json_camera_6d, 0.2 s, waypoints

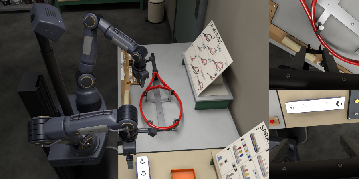R -18 249 993, 2 70 72, 5 72 -70, 110. L 35 -38 1514, 3 69 72, 53 60 -60, 35. Base. Camera 1231, -3 -70 -72
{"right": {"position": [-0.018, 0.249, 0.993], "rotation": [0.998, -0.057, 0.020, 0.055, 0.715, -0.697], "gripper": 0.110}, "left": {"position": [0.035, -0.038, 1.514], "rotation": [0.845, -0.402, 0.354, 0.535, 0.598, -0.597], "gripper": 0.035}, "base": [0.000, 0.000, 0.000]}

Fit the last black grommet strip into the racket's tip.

{"right": {"position": [-0.018, 0.250, 0.993], "rotation": [0.998, -0.057, 0.020, 0.055, 0.716, -0.696], "gripper": 0.110}, "left": {"position": [0.044, 0.009, 1.469], "rotation": [0.804, -0.442, 0.399, 0.595, 0.564, -0.573], "gripper": 0.001}, "base": [0.000, 0.000, 0.000]}
